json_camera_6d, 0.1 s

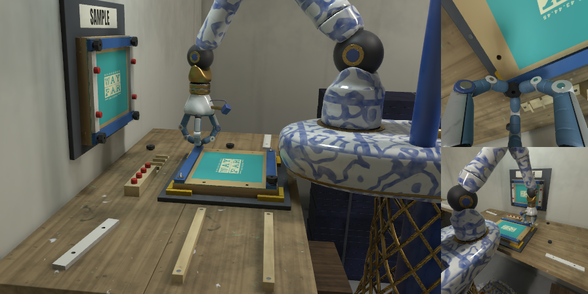R -64 -8 1259, -3 96 26, -88 10 -47, 21, tips 0 -20 132, 15 9 132, -15 10 132. Base. Camera 384, 3 -96 -27
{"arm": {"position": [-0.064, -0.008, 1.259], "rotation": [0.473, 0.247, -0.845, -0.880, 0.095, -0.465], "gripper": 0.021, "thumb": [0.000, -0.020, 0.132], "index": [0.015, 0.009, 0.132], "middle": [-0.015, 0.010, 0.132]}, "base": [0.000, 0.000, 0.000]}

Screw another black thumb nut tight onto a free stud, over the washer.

{"arm": {"position": [-0.064, -0.007, 1.260], "rotation": [0.014, 0.267, -0.963, -0.999, -0.031, -0.023], "gripper": 0.006, "thumb": [0.000, -0.012, 0.127], "index": [0.005, 0.003, 0.125], "middle": [-0.005, 0.002, 0.125]}, "base": [0.000, 0.000, 0.000]}
